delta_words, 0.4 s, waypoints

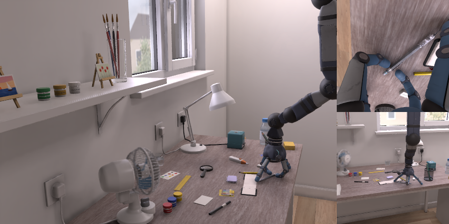R 448 601 1415, -1 100 -1, -60 0 80, 21, tips 0 -19 131, 115 0 129, 0 18 131, -114 0 129. Base. Camera 599, -1 20 98, 100 3 0

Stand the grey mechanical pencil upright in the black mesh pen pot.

R right 1 up 1 near 1 open 1t500500501m500501501r500500500
